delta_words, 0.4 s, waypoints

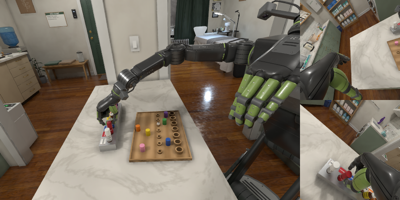R -215 413 573, -4 100 -1, -99 -4 -16, 16, tips 14 25 124, 15 69 125, 6 44 68, -10 41 59, -22 40 54. L 206 176 269, 0 100 0, 91 0 41, 96, tips 15 12 123, 21 -106 124, 4 -106 125, -13 -107 122, -28 -104 102. Base. Camera 511, -3 48 88, 100 6 0

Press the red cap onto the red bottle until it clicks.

R left 7 up 18 tipaway 1 tipright 6 open 1t500500500m500500505r500499506l501499506 L away 1 B500500500
